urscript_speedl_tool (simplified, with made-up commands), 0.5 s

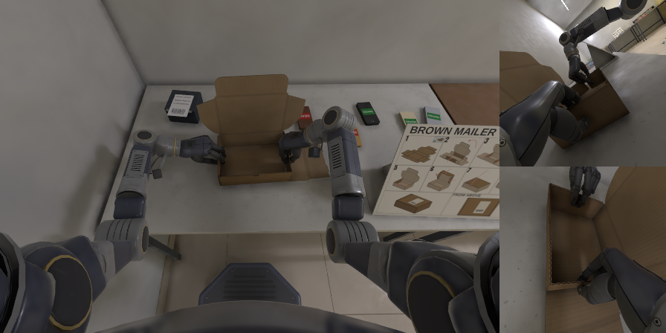R 130 646 403, 1 99 -15, -89 7 46, 0, tips 10 40 123, 17 49 124, 7 45 62, -10 43 56, -22 42 50. L -106 638 398, 58 81 4, -81 58 -6, 6, tips 15 -38 121, 21 -60 124, 1 -58 124, -11 -44 57, -22 -42 51. Base. Head 0 59. Camera 682, 0 86 51, 100 0 0

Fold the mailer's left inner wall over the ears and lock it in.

right: speedl(in_tool([0.000, 0.000, 0.000, 0.00, 0.00, 0.00]), a=5)
right: rq_move(255)
right: set_thumb([0.000, 0.000, 0.000])
right: set_index([0.000, 0.000, 0.000])
right: set_middle([0.000, 0.000, 0.000])
right: set_ring([0.000, 0.000, 0.000])
right: set_little([0.000, 0.000, 0.000])
left: speedl(in_tool([0.002, 0.000, -0.001, 0.00, 0.00, 0.00]), a=5)
left: rq_move(254)
left: set_thumb([0.000, 0.000, 0.000])
left: set_index([0.003, -0.014, 0.008])
left: set_middle([0.000, 0.000, 0.000])
left: set_ring([0.000, 0.000, 0.000])
left: set_little([0.000, 0.000, 0.000])
set_base([0.000, 0.000, 0.000])
set_head([0.00, 0.00])
